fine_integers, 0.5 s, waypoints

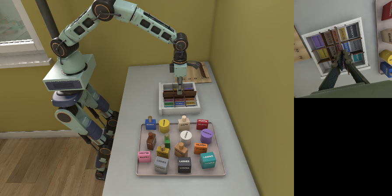R 622 -111 914, 0 0 -100, 0 -100 0, 3. Base. Camera 548 -939 1589, -10 75 -65, 99 4 -10
62238,-11052,91432,-31373,46,28,288,0,0,0

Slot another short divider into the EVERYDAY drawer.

62232,-11052,90100,-31377,47,8,3,-18,-23,0
